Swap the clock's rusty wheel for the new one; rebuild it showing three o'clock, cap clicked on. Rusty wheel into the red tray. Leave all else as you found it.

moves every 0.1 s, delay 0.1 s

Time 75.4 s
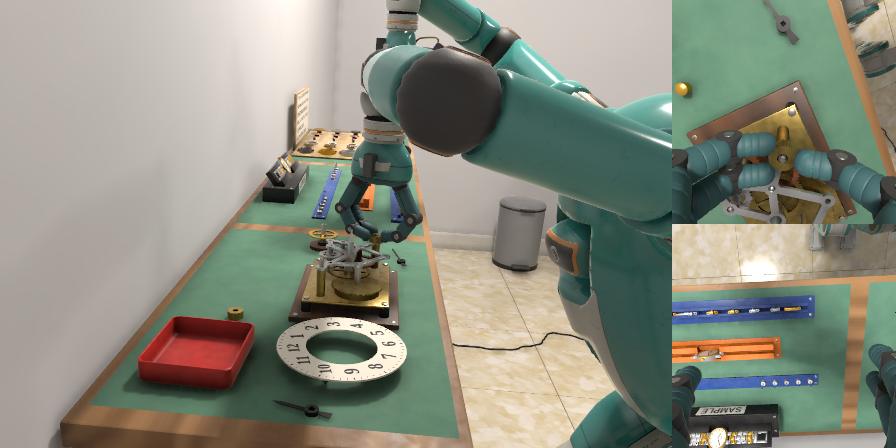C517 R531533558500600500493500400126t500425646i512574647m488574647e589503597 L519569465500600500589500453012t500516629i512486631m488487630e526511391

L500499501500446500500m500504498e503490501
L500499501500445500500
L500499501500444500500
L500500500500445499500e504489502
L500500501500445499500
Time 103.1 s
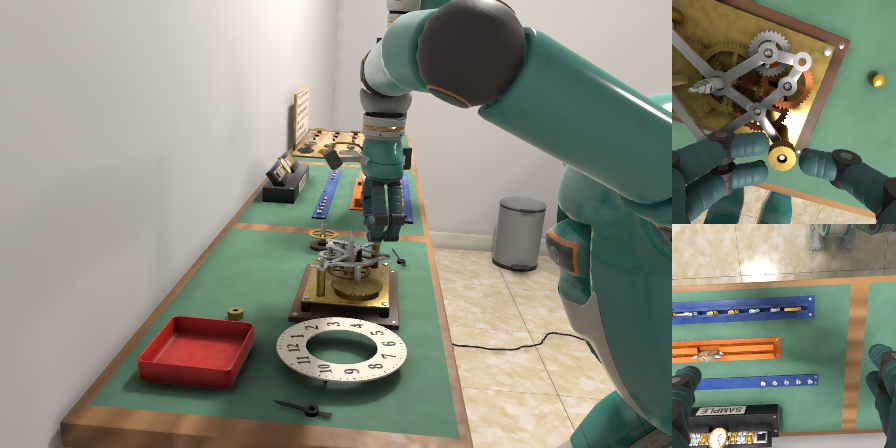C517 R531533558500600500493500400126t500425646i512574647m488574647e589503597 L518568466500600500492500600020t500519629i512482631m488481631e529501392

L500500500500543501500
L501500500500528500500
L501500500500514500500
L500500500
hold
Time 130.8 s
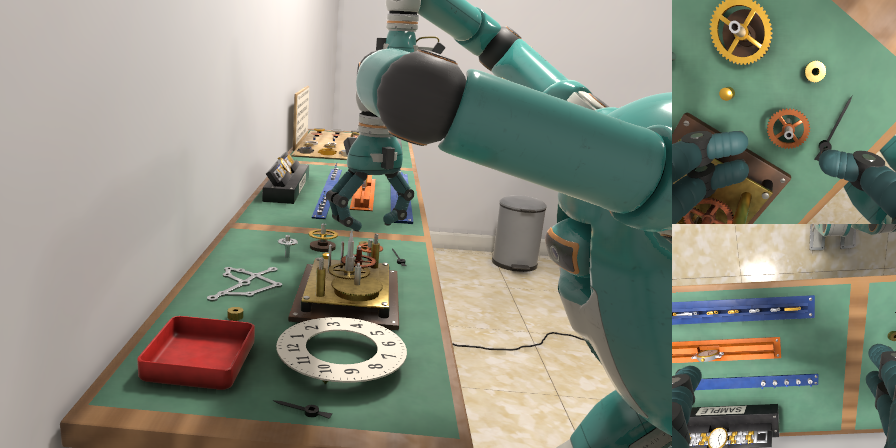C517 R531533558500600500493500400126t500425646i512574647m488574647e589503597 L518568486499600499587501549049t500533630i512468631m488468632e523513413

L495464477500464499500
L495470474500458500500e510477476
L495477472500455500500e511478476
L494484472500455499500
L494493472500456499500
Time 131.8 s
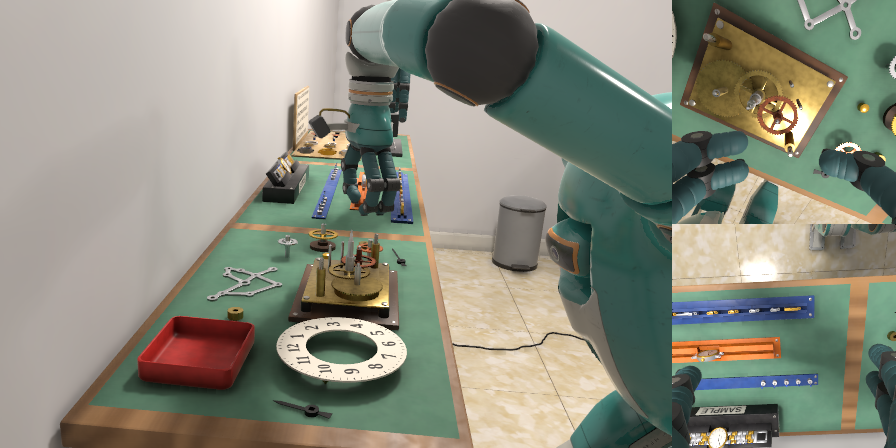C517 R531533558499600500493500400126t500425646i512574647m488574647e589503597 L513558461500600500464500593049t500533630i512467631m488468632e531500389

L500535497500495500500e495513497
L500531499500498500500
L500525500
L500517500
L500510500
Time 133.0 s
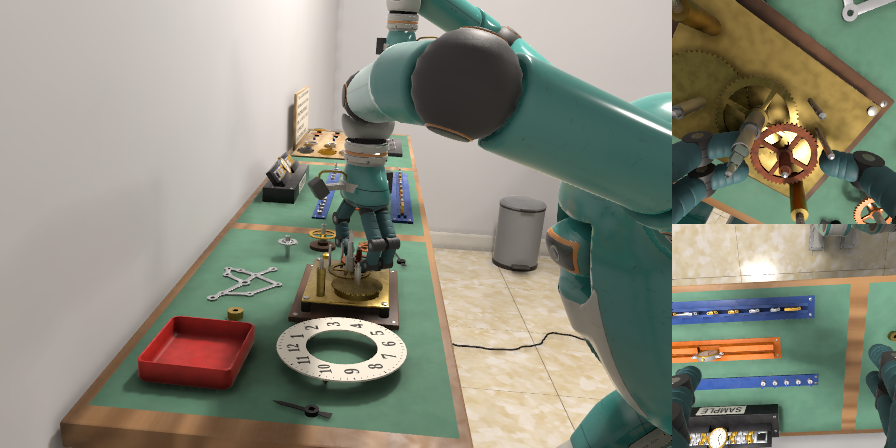C517 R531533558500600500493500400126t500425646i512574647m488574647e589503597 L513575459500600500456500590047t500532630i512468631m488468631e528507387

Lt500494500i500505500m500505500
Lt500499500i500505500m500505500
Li500500499m500505500
Lt500497499i500502499m500502499
Li500502499
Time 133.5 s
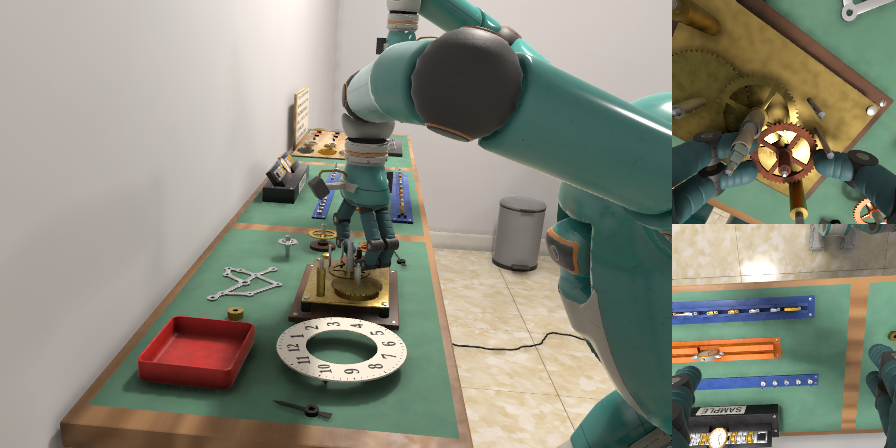C517 R531533558499600500493500400126t500425646i512574647m488574647e589503597 L513575459500600500456500590039t500530630i512474631m488474631e528507387

L500499500t500496499
L500494499
L500486499t500495498i500503499m500502499
L500479500
L500475500
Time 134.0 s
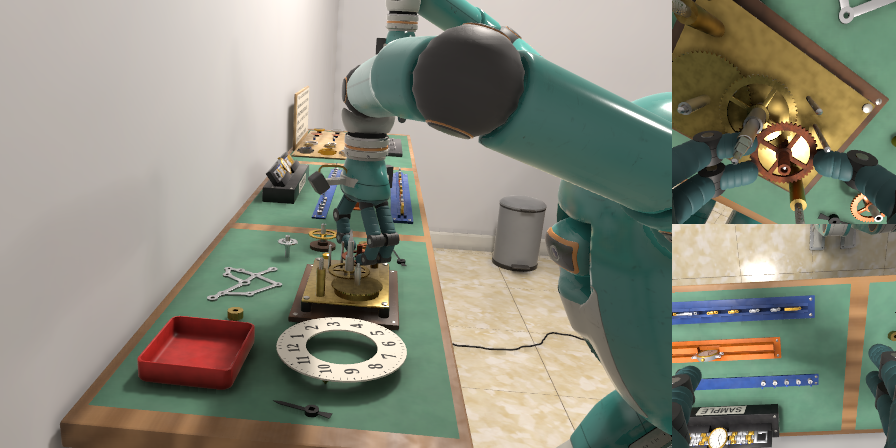C517 R531533558500600500493500400126t500425646i512574647m488574647e589503597 L513573459500600500456500590038t500529630i512474630m488475630e528506387

L500474500
L498474498
L496473495
L491476489e507490494
L484481481e508493489
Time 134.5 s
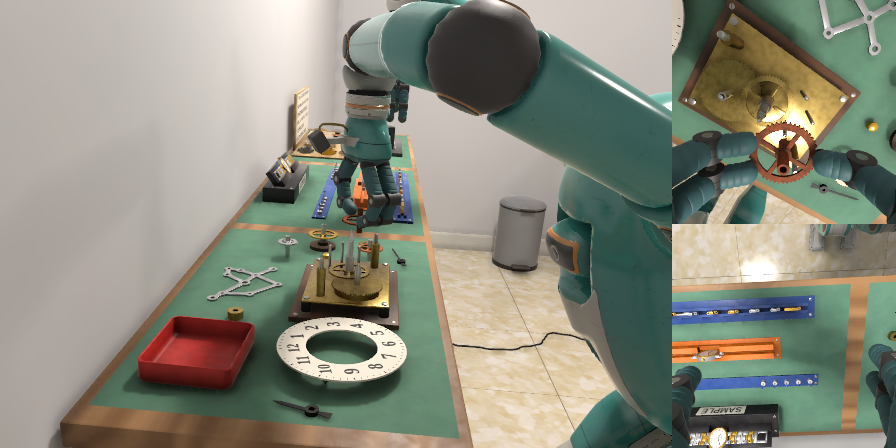C517 R531533558500600500493500400126t500425646i512574647m488574647e589503597 L512558458500600500456500590037t500529629i512474630m488474630e531501386

L477488471
L469495462
L465503457500501500500
L464509455
L464513455
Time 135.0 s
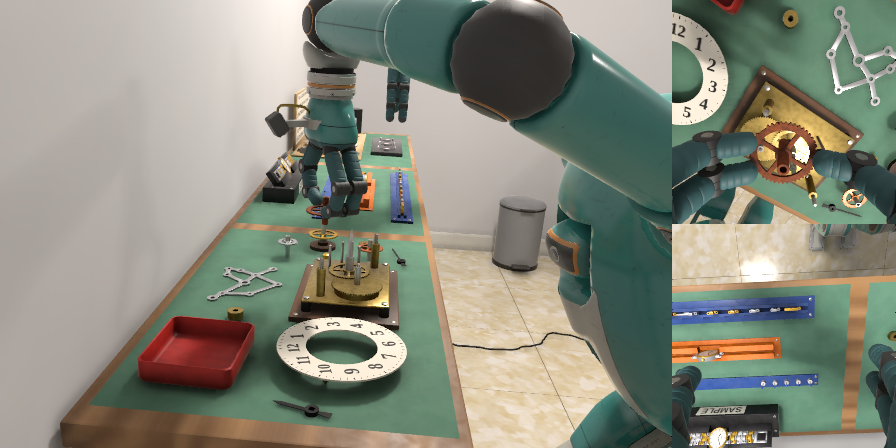C517 R531533558499600500493500400126t500425646i512574647m488574647e589503597 L498553441500600500457500590037t500528629i512474630m488474630e535502377

L464516456499500501500e503509487
L465519456
L465520457
L468522459499501500500
L471522463
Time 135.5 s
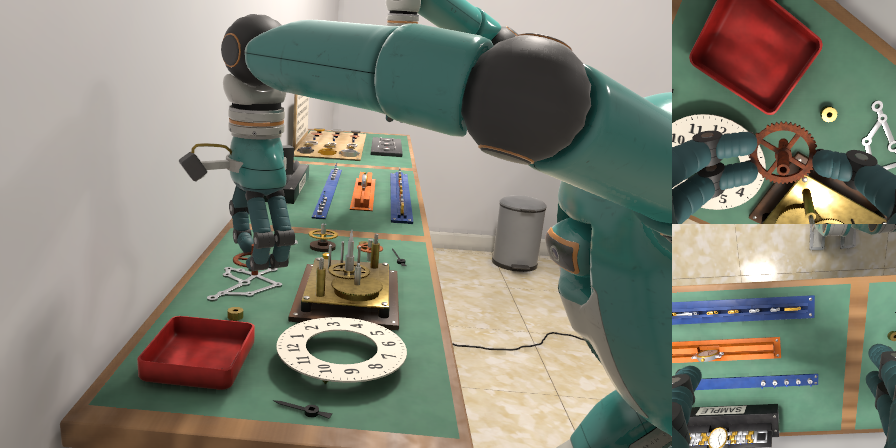C517 R531533558499600500493500400126t500425646i512574647m488574647e589503597 L478562417500600500457500590037t500528629i512474630m488474630e535509369

L477519471
L484515482
L492509491
L497504497
hold
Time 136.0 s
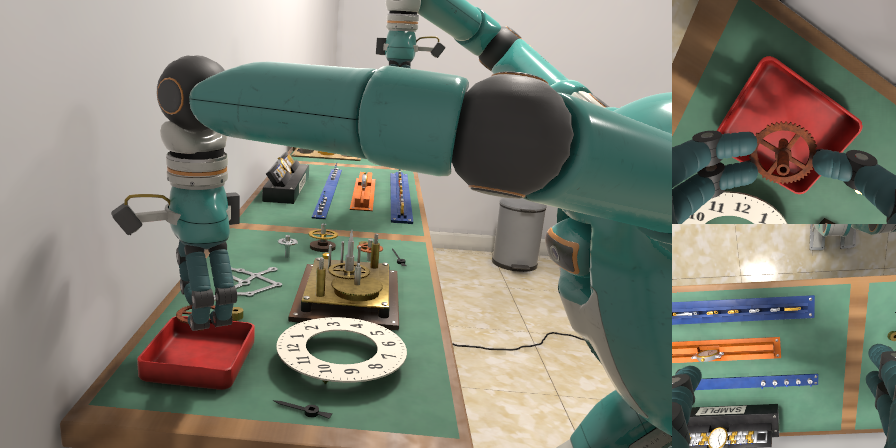C517 R531533558500600500493500400126t500425646i512574647m488574647e589503597 L467571404501600500458500591037t500528629i512474630m488474630e533515369

L500500500
hold
L500503500
L500510501
L501516501
L501517500
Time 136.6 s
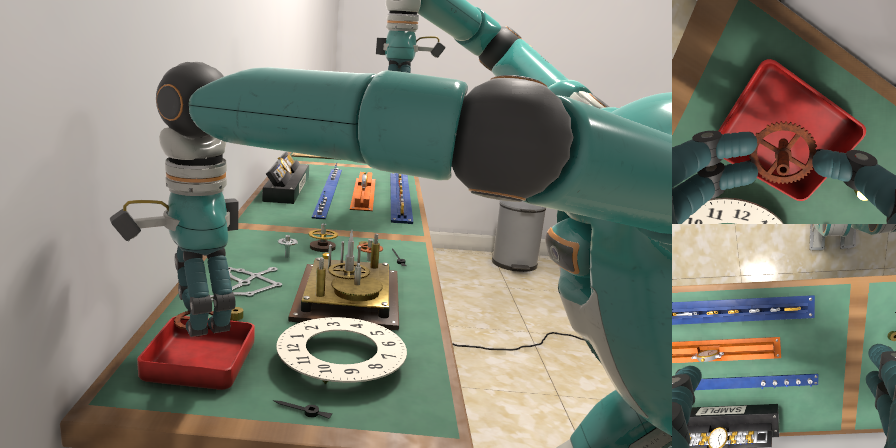C517 R531533558499600500493500400126t500425646i512574647m488574647e589503597 L467573403500600500458500591037t500528629i512474630m488474630e533516369

L500514500
L500510500
L500506500
hold
hold
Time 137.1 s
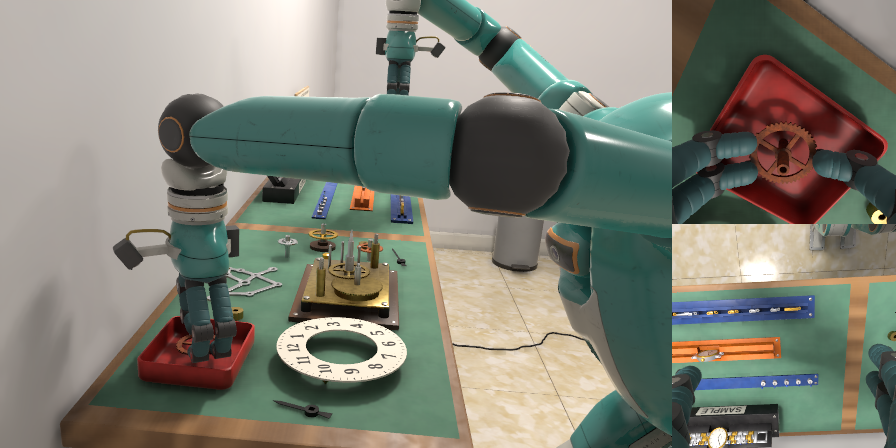C517 R531533558500600500493500400126t500425646i512574647m488574647e589503597 L467580403500600500458500591037t500528629i512474630m488474630e533519368

Lt500498500i500502500m500501500
Lt500501500i500501500m500501500
Lt500502500i500498500m500498500
Lt500503500i500497500m500497500
L500501500t500504500i500495500m500495500
Lt500504501i500496501m500495500
Li500497501m500496501
hold
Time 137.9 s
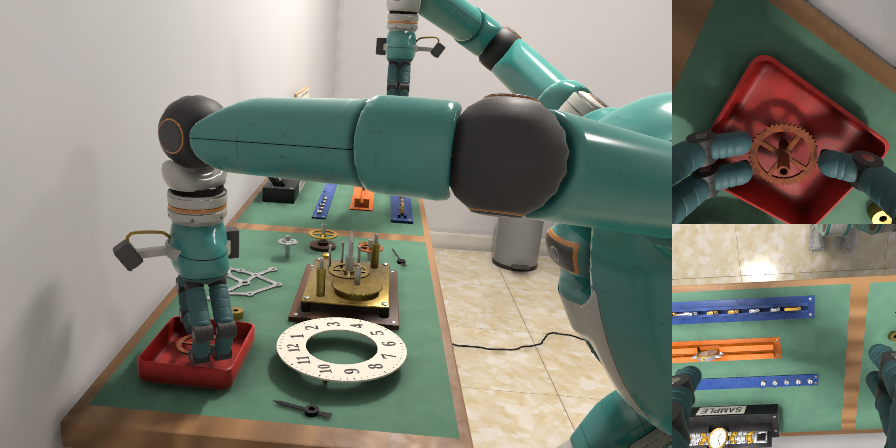C517 R531533558500600500493500400126t500425646i512574647m488574647e589503597 L467580403500600500458500591046t500533630i512470631m488470630e533519368

L500497500
L500493500i500499500
L500487500t500499500
L500481500
L501481505
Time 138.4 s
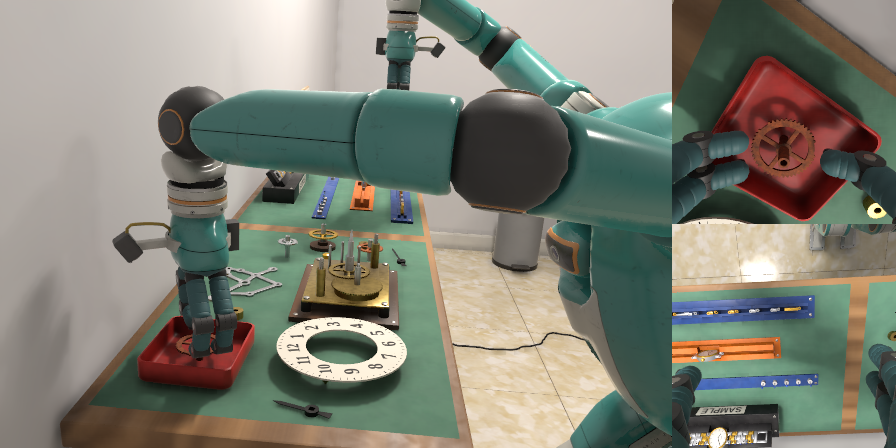C517 R531533558500600500493500400126t500425646i512574647m488574647e589503597 L467577403500600500458500591049t500534630i512468631m488468631e533518369

L504486515
L509490528e497489510
L513491540e496490513
L516490549e493491518
L518491554
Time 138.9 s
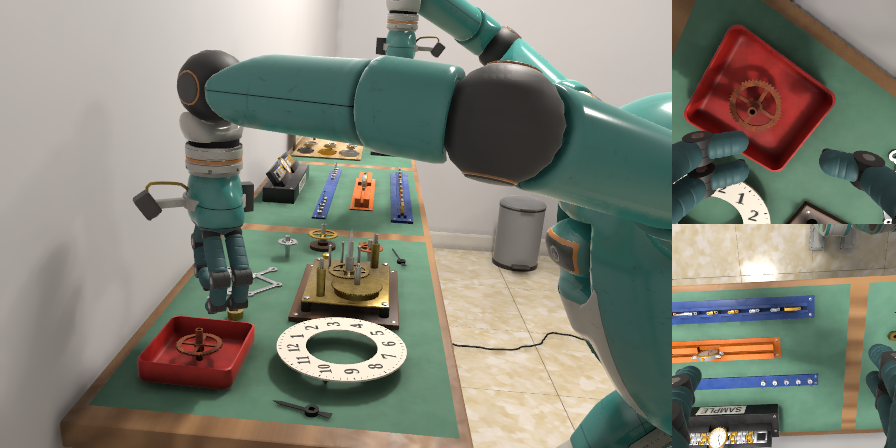C517 R531533558500600500493500400126t500425646i512574647m488574647e589503597 L471569415500600499458500591049t500533630i512468631m488468631e532513373

L518492555
L519493556501499499500
L519494555
L518495554
L518496556
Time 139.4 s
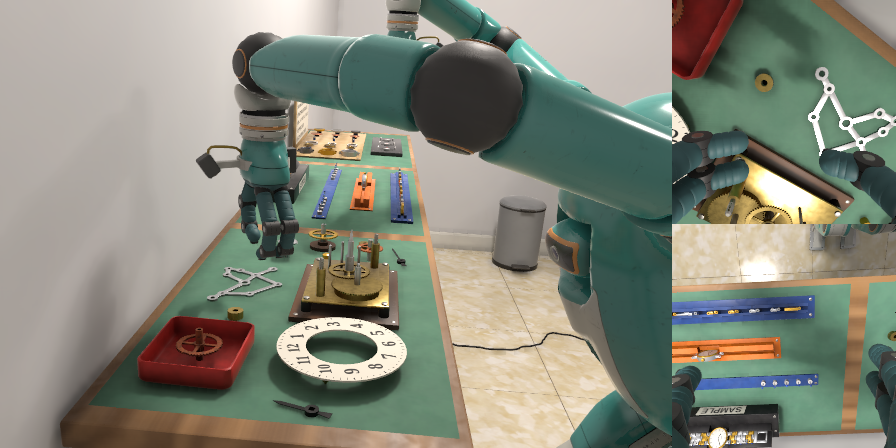C517 R531533558500600500493500400126t500425646i512574647m488574647e589503597 L481565445500600499457501590049t500533630i512468631m488468631e527509387

L518497556e495493540
L519498555
L518499554
L518502555501499500500
L518506555
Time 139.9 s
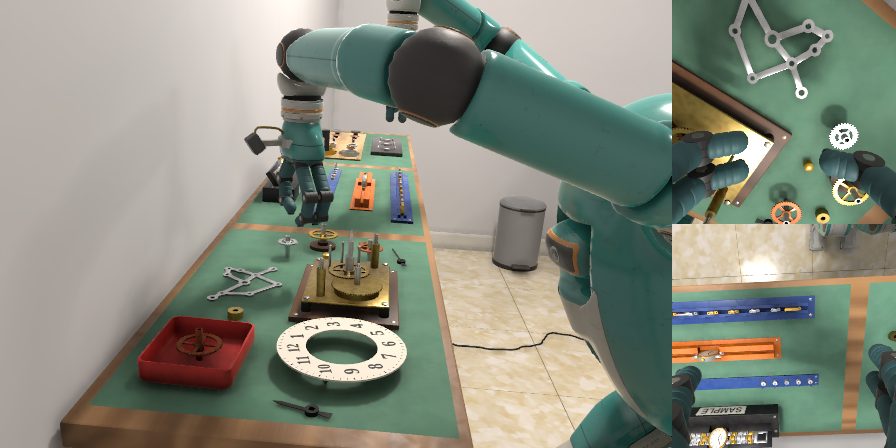C517 R531533558500600500493500400126t500425646i512574647m488574647e589503597 L491564475500600499457501590049t500533630i512468631m488468631e525507409

L517510550
L514514541
L510516530
L505517516
L502513507
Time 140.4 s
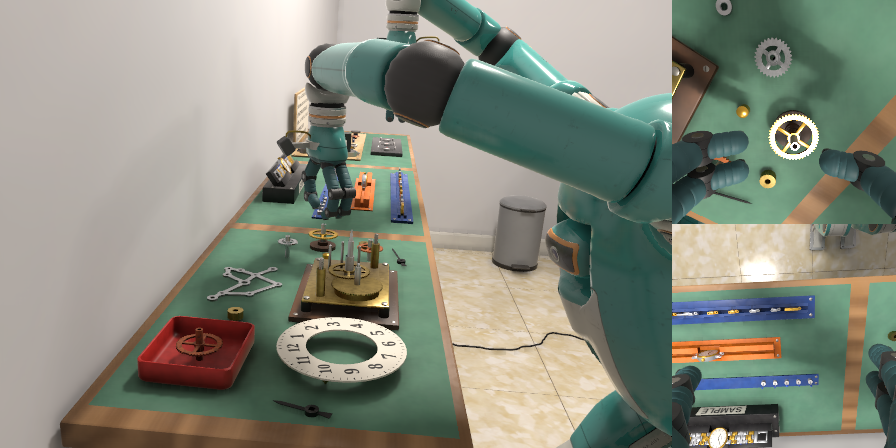C517 R531533558500600500493500400126t500425646i512574647m488574647e589503597 L499570500500600500456501590049t500533630i512468631m488468631e526511430

hold
hold
hold
L499509499
L498517499
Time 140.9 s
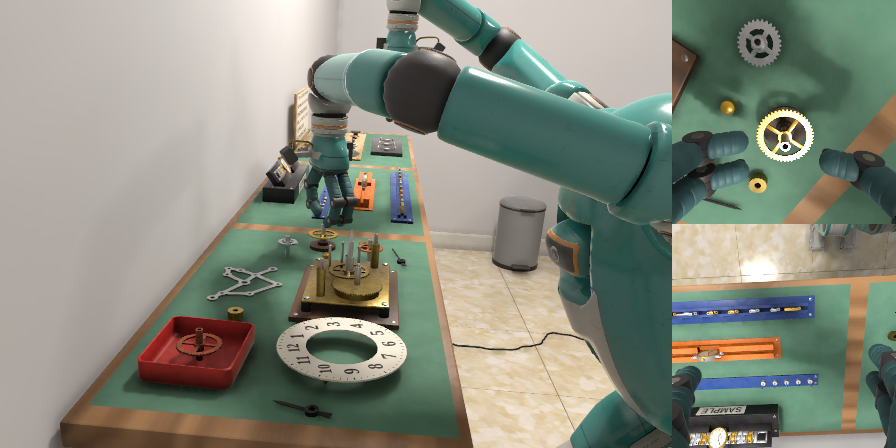C517 R531533558500600500493500400126t500425646i512574647m488574647e589503597 L500573502500600500456500590049t500533630i512468631m488468631e526513432

L499517500
L500511500
hold
L500502500
hold
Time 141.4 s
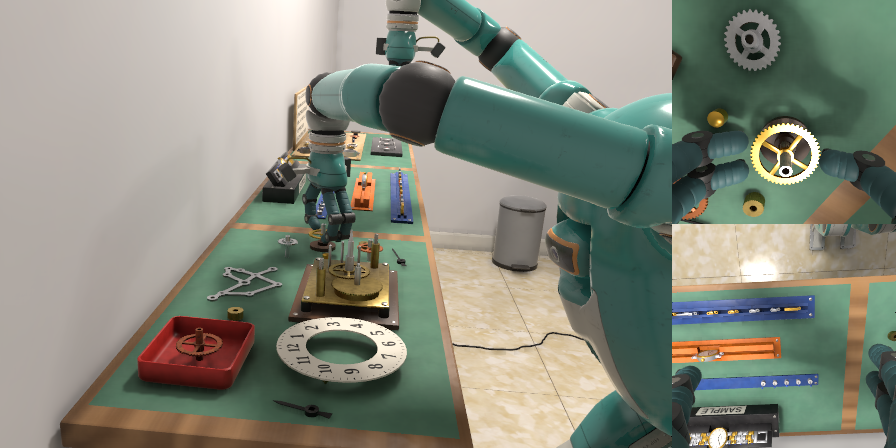C517 R531533558500600500493500400126t500425646i512574647m488574647e589503597 L499580501500600500456500590049t500533630i512468631m488468631e525516431

hold
Lt500496499i500504499m500504499
Li500505499m500505499
hold
Lt500493500i500505500m500505500
Lt500499500i500505500m500505500
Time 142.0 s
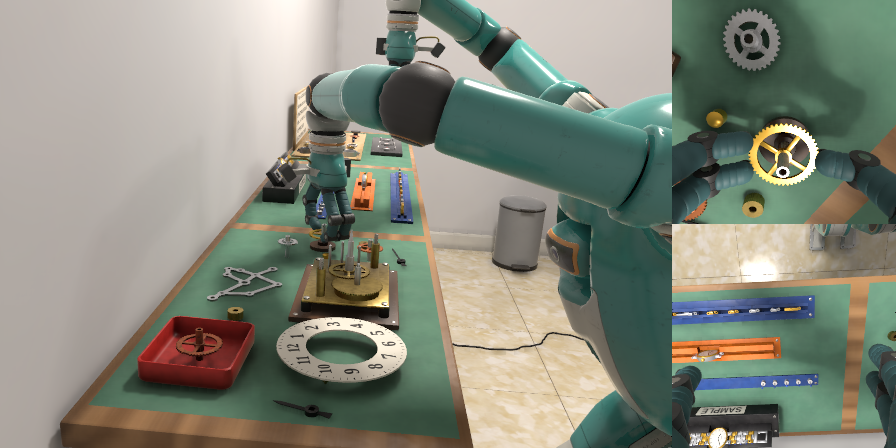C517 R531533558500600500493500400126t500425646i512574647m488574647e589503597 L499580501500600500456500590041t500530630i512472630m488472630e525516432

Li500500501m500502500
Lt500497498i500502499m500502499
Lt500495498
L500500500i500502499m500502499
L500496500
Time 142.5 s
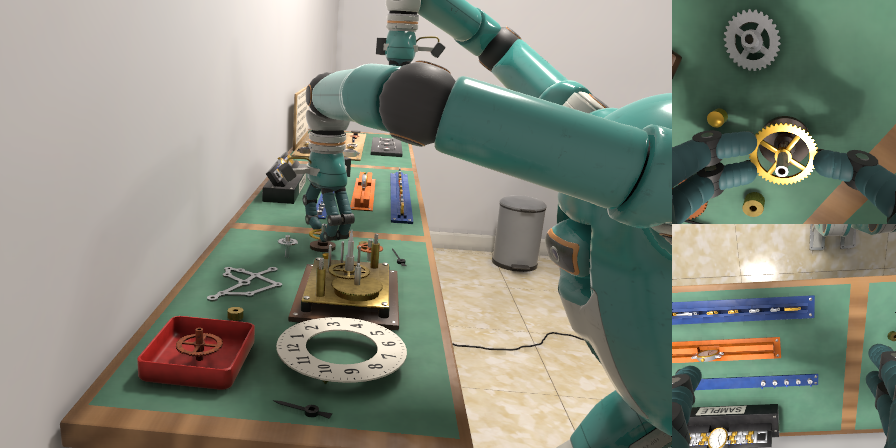C517 R531533558500600500493500400126t500425646i512574647m488574647e589503597 L499580501500600500456500590038t500528629i512474630m488474630e525516432

L500491500
L500486500
L500484499
L502482493
L505480484
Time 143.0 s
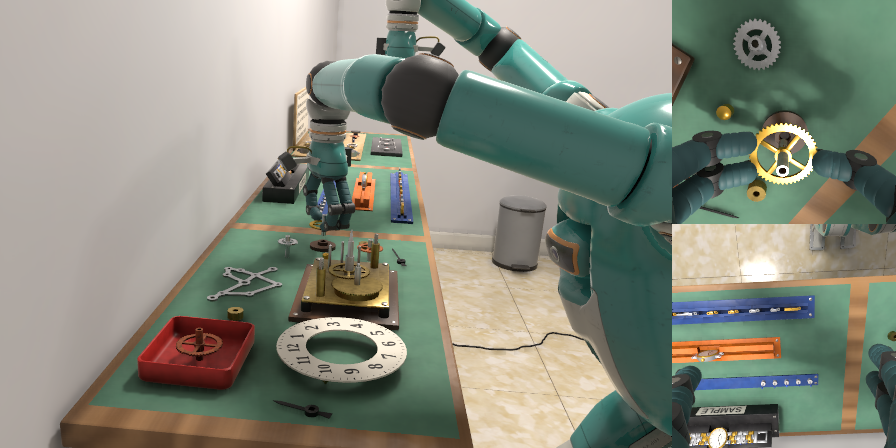C517 R531533558500600500493500400126t500425646i512574647m488574647e589503597 L499574501500600500456500590037t500528629i512474630m488474630e525514431

L509478470e499480468
L512477459e500479456
L515479452e502481450
L516484450
L515486450
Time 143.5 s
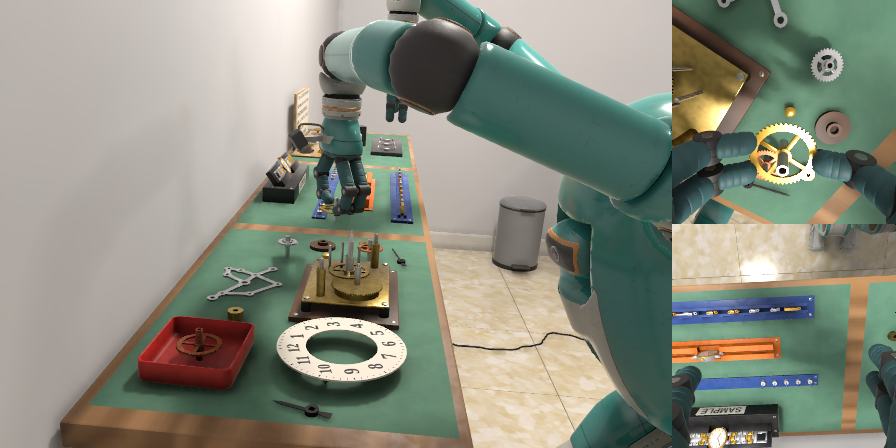C517 R531533558500600500493500400126t500425646i512574647m488574647e589503597 L505563484500600500456500590037t500528629i512474630m488474630e526504412

L515491451
L513499460
L509506471499500499500
L504508485
L501508496
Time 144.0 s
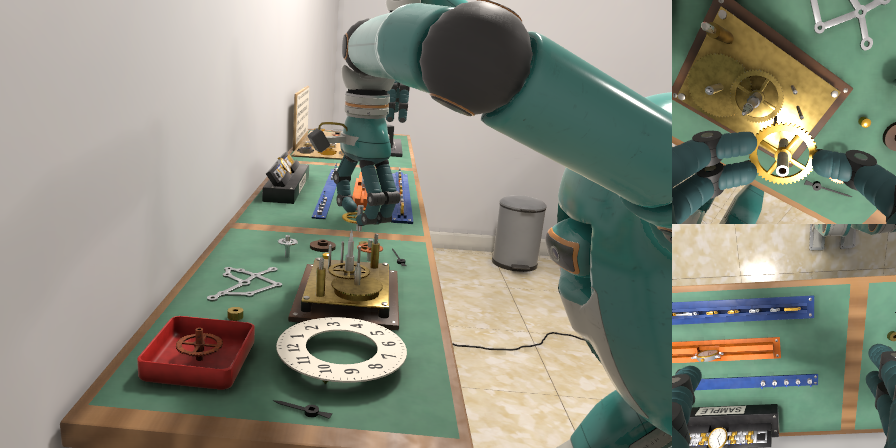C517 R531533558500600500493500400126t500425646i512574647m488574647e589503597 L512560460500600500456500590037t500528629i512474630m488474630e530502388

L500505500
hold
hold
L499502501499500500500
L499505501
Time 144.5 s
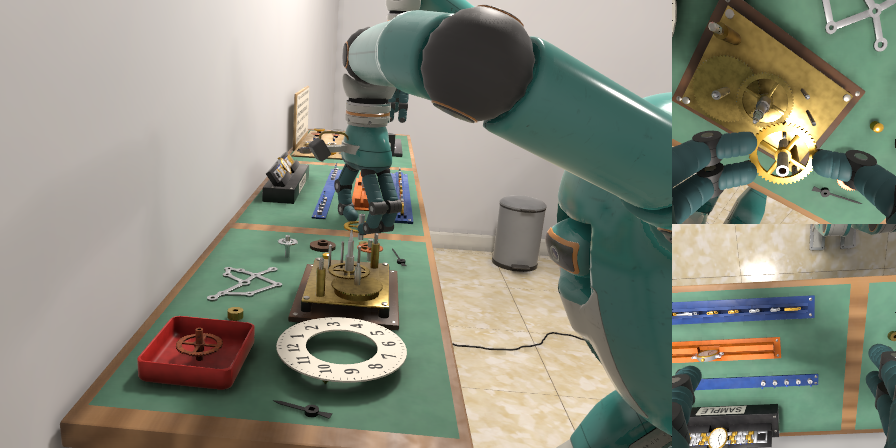C517 R531533558500600500493500400126t500425646i512574647m488574647e589503597 L512563459500600499456501590037t500528629i512474630m488474630e530503387

L500508500499500500500
L500510500e499501502
L500512500e499502501
L500514500e498505500
L500517500e497507500
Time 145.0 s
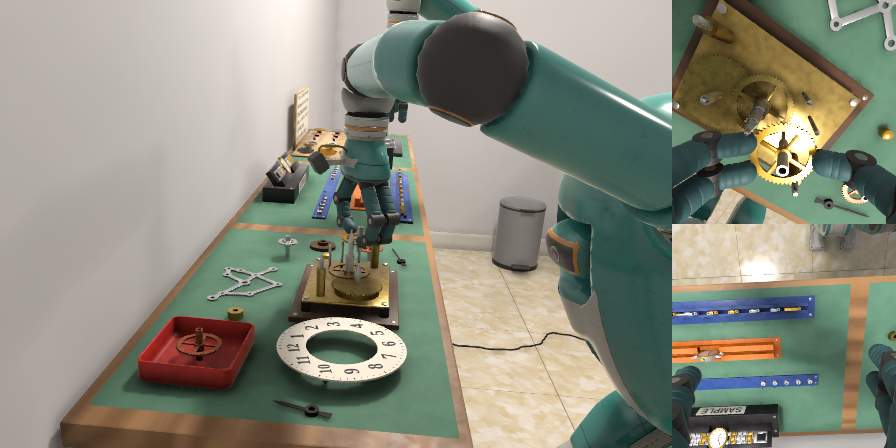C517 R531533558500600500493500400126t500425646i512574647m488574647e589503597 L512568459500600498456502590037t500528629i512474630m488474630e529504388

L500518500
L500515500
L500510500
L500505500
hold
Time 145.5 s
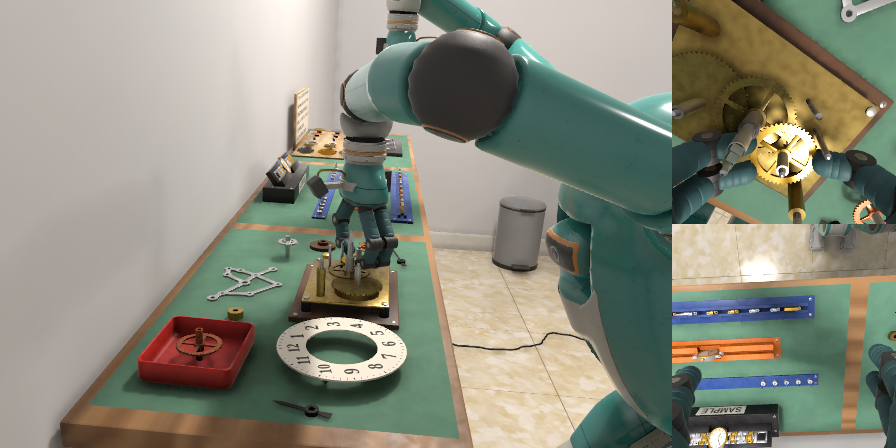C517 R531533558500600500493500400126t500425646i512574647m488574647e589503597 L512575459500600498456502590037t500528629i512474630m488473630e528507388

hold
Lt500498500
Lt500499500i500501500m500501500
Lt500501500i500499500m500499500
Lt500502500i500497500m500498500
Lt500504500i500496500m500496500
Lt500505501i500495501m500495501
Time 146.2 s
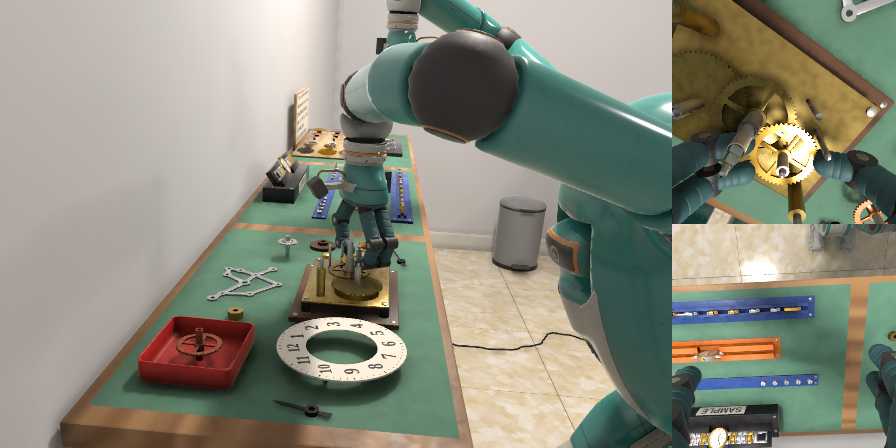C517 R531533558500600500493500400126t500425646i512574647m488574647e589503597 L512576459500600498456502590040t500529629i512472630m488472630e527508388

hold
Lt500502500
L500499500m500499500
L500493500
L500484500
L500475500
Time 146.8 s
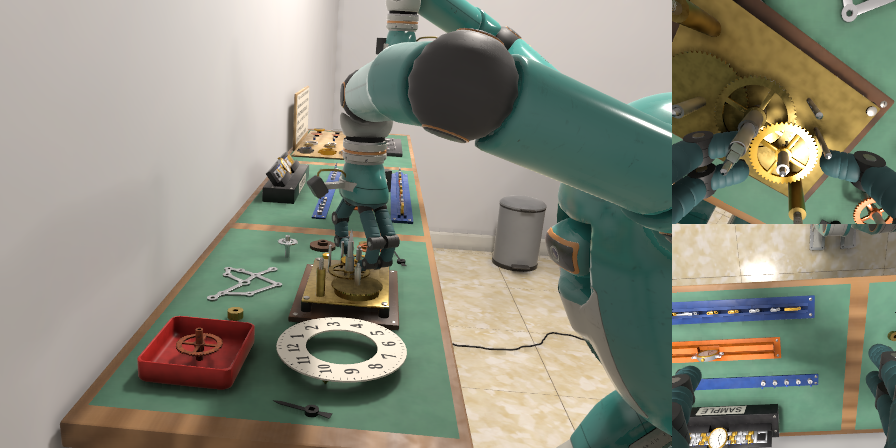C517 R531533558500600500493500400126t500425646i512574647m488574647e589503597 L512574459500600498456502590049t500533629i512468631m488468631e528507388

L500468501t500500501
L500466502500502500500
L500466504500506500500
L501471508500513500500e504487508
L503477512500520500500
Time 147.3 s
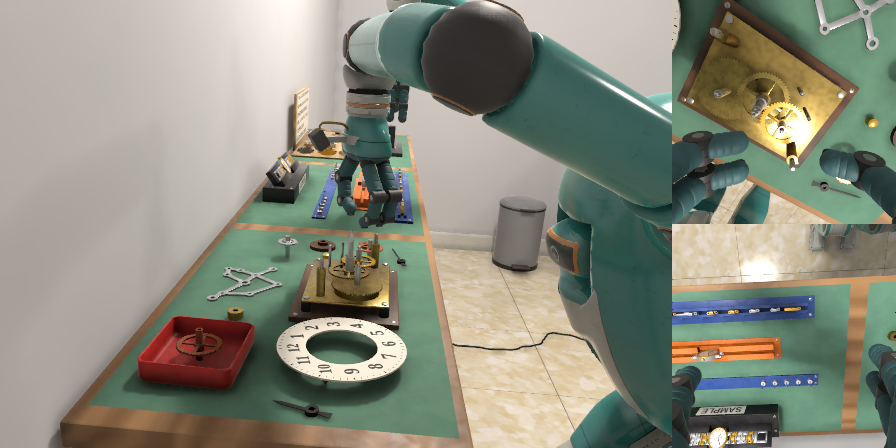C517 R531533558500600500493500400126t500425646i512574647m488574647e589503597 L512558460500600498460501592049t500534630i512468631m488468631e530501389

L504488518500528500500
L504499523500536500500
L505509525501541500500
L506517527501544500500e491512522
L506524528501545500500
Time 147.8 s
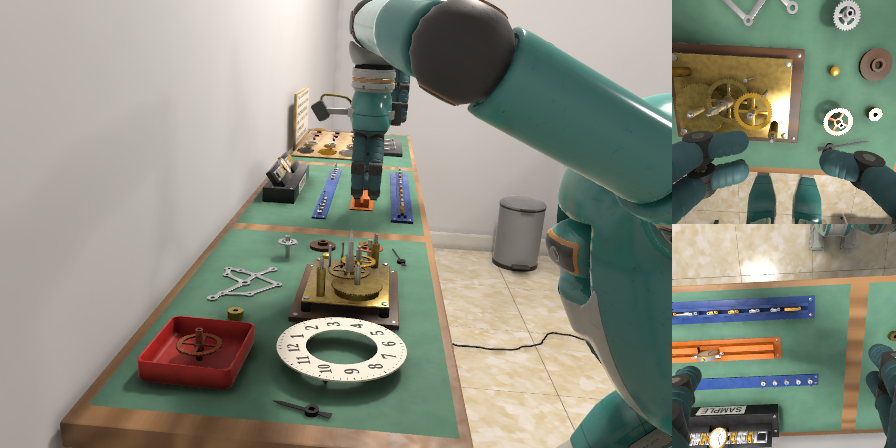C517 R531533558500600500493500400126t500425646i512574647m488574647e589503597 L515553471500600499517501599049t500534630i512468631m488468631e528501398

L506528528501545500500
L505531526501542500500
L505531523501538500500
L504525517501528500500
L503518510501517500500
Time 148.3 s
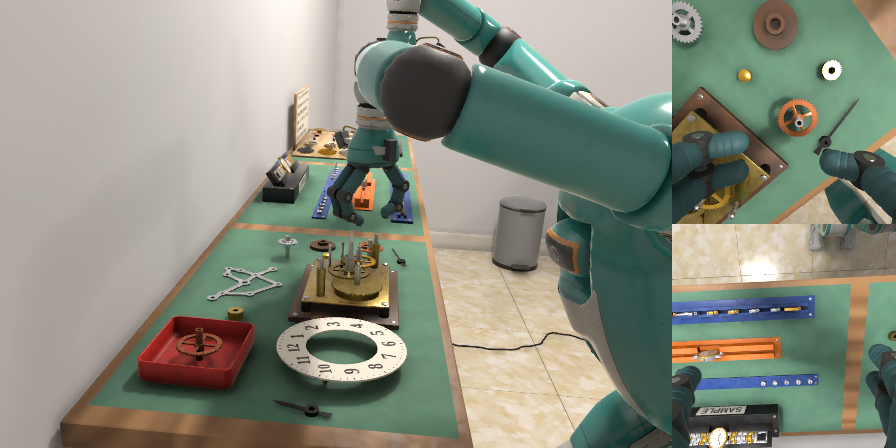C517 R531533558500600500493500400126t500425646i512574647m488574647e589503597 L517568485500600500583500556049t500534630i512468631m488468631e523512411

L501510504500508500500
L500503501500502500500
hold
L500500500
L500502500
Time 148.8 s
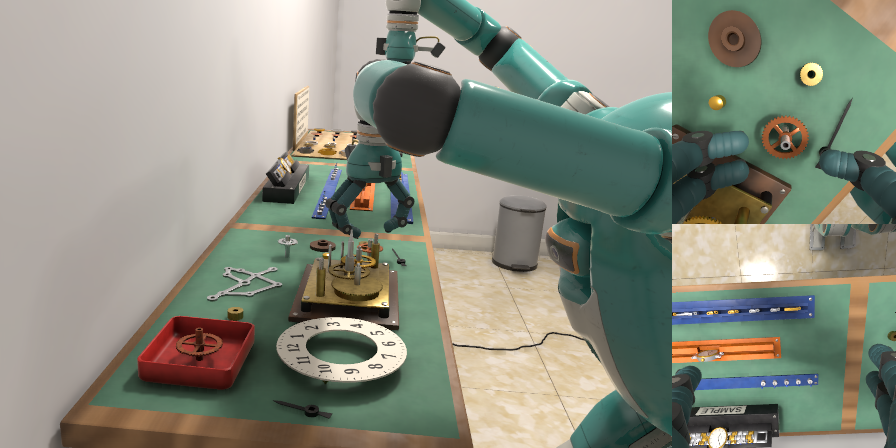C517 R531533558500600500493500400126t500425646i512574647m488574647e589503597 L518573488500600500591500542049t500534630i512468631m488468631e522516413

L500509500
L501516500
L501516500
L500512500
L500506500
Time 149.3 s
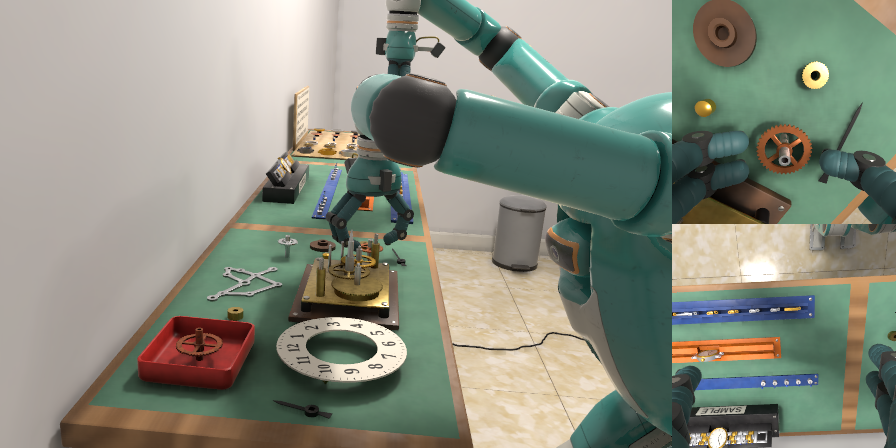C517 R531533558500600500493500400126t500425646i512574647m488574647e589503597 L518579488500600500591500542049t500534630i512468631m488468631e521519413

L500502500
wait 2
Lt500496499i500504499m500504499
Lt500495499i500505499m500505499
Lm500504500
Lt500494500i500505500m500505500
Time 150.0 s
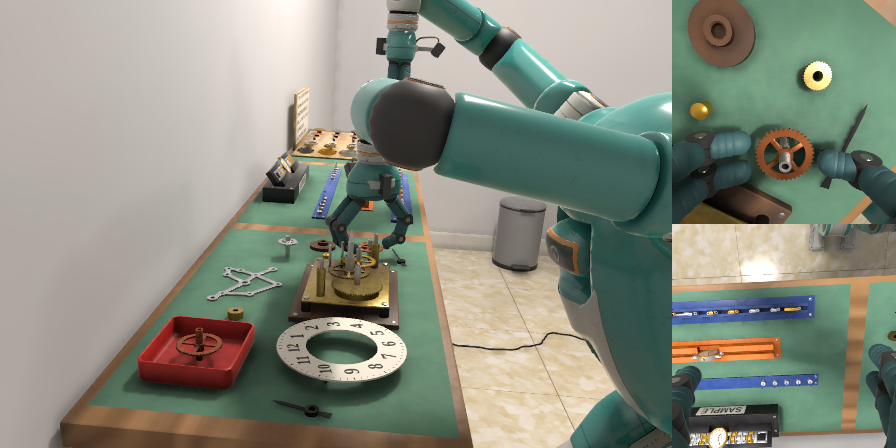C517 R531533558500600500493500400126t500425646i512574647m488574647e589503597 L518581488500600500591500542043t500531630i512470631m488470630e521520413

Lt500495500i500505500m500505500
Lt500496500i500505500m500505500
Li500505500m500505500
Lt500501500i500505500m500505500
Li500501500m500501500
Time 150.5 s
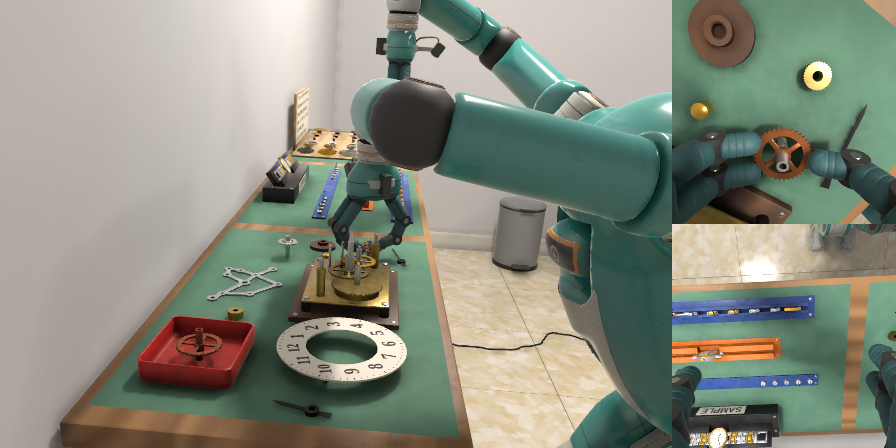C517 R531533558500600500493500400126t500425646i512574647m488574647e589503597 L518580488500600500591500542031t500525630i512477631m488477631e521520413

Lt500498498i500501499m500501499
L500500500m500500499
L500497500t500496498i500503499m500502499
L500491499e501492499
L499482498500499500500t500497500m500503500e503487498
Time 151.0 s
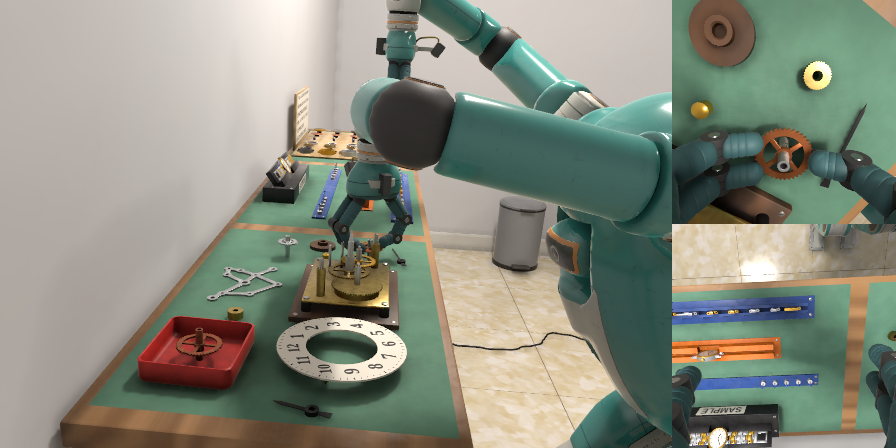C517 R531533558500600500493500400126t500425646i512574647m488574647e589503597 L518580488500600500591500542030t500525629i512478630m488478630e521519413

L497474495500498500500
L492468484500494500500
L487463474500489500500
L482469463499485500500
L479478458499483500500
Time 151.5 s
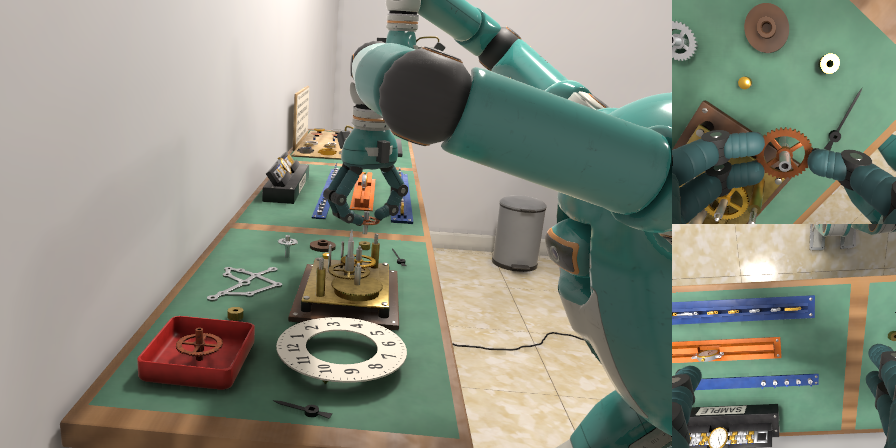C517 R531533558499600500493500400126t500425646i512574647m488574647e589503597 L515565481500600500586500551030t500525630i512479630m488479631e523511407

L481490461499484500500
L485500470499487500500
L492505483499493500500e503499487
L497507495
L499505500
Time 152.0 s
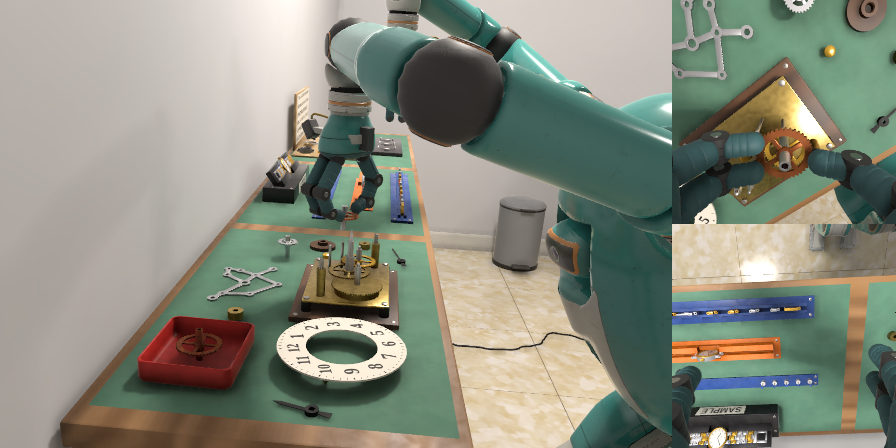C517 R531533558500600500493500400126t500425646i512574647m488574647e589503597 L506560464500600499571500570030t500525630i512479630m488479631e526509392

hold
hold
hold
L501502500500500498500
L501504500500500497500
L501507500
